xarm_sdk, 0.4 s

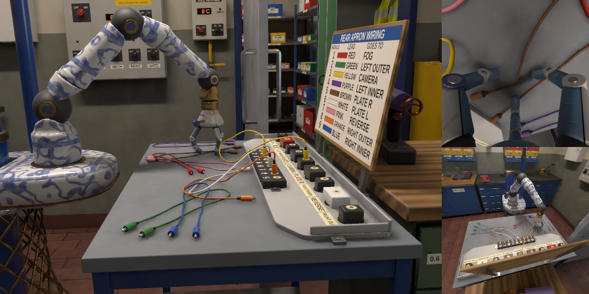R 535 163 862, 0 0 -100, -44 90 0, 62, tips 0 -39 141, 34 20 141, -34 19 141. Base. Camera 518 -1267 1203, 3 97 -22, 100 -4 -3
arm.set_servo_cartesian([534.7, 162.7, 861.6, 179.9, -0.1, -153.6])
arm.set_gripper_position(369)
arm.move_thumb(0.0, -38.7, 140.8)
arm.move_index(33.8, 19.5, 140.5)
arm.move_middle(-33.7, 19.2, 140.9)
base.move(0.0, 0.0, 0.0)

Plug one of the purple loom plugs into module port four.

arm.set_servo_cartesian([537.0, 157.4, 883.6, 179.9, -0.1, -153.6])
arm.set_gripper_position(370)
arm.move_thumb(0.0, -38.2, 140.6)
arm.move_index(34.1, 19.5, 140.5)
arm.move_middle(-33.5, 18.8, 140.8)
